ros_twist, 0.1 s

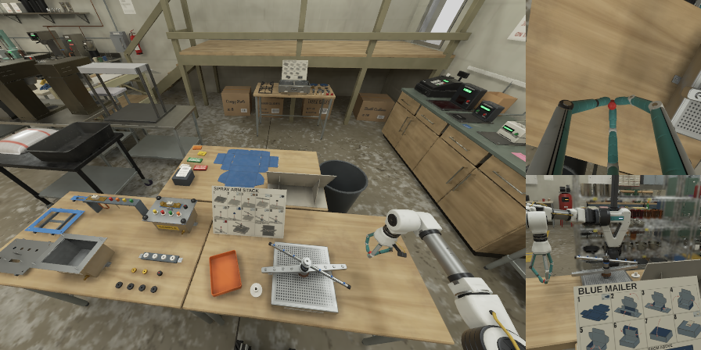R 597 -470 111, -1 0 -100, 14 99 0, 10, tips 0 -13 200, 9 4 199, -11 5 199. Base. Camera 171 0 981, 72 10 -68, 13 -99 -1

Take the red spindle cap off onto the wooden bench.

twist: {linear: {x: 0.004, y: 0.001, z: -0.190}, angular: {x: 0.06, y: 0.01, z: -0.12}}
gripper: {position: 0.000}
thumb: {thumb_x: 0.000, thumb_y: 0.000, thumb_z: 0.000}
index: {index_x: 0.000, index_y: 0.000, index_z: 0.000}
middle: {middle_x: 0.000, middle_y: 0.000, middle_z: 0.000}
cmd_vel: {linear: {x: 0.000, y: 0.000}, angular: {z: 0.00}}
